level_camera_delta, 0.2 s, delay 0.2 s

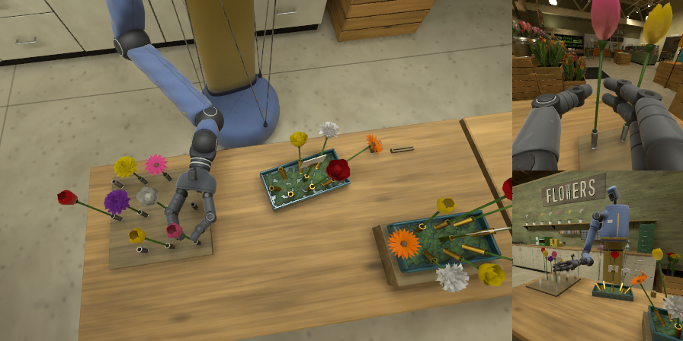R -190 746 100, -12 4 -99, -99 0 12, 17, tips 0 -21 177, 15 19 178, -15 19 178. Base. Camera 1711, -1 94 35, 100 1 0

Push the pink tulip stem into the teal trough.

R500500500500500500485t500508500i500492500m500491500 B500500500
